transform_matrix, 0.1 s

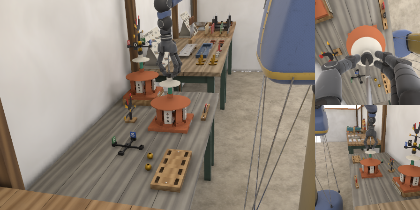R 592 -353 303, -4 0 -100, -91 42 3, 37, tips 0 -31 177, 15 29 178, -15 29 178. Base. Camera 326 1248 784, 19 -91 -38, -98 -18 -6
matrix: -0.421 -0.906 -0.037 0.592 -0.907 0.421 0.001 -0.353 0.014 0.034 -0.999 0.303; gripper: 0.037; thumb: 0.000 -0.031 0.177; index: 0.015 0.029 0.178; middle: -0.015 0.029 0.178
base: 0.000 0.000 0.000

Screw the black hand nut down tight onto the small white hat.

matrix: -0.016 -0.999 -0.033 0.593 -1.000 0.016 0.004 -0.353 -0.004 0.033 -0.999 0.304; index: 0.015 0.030 0.178
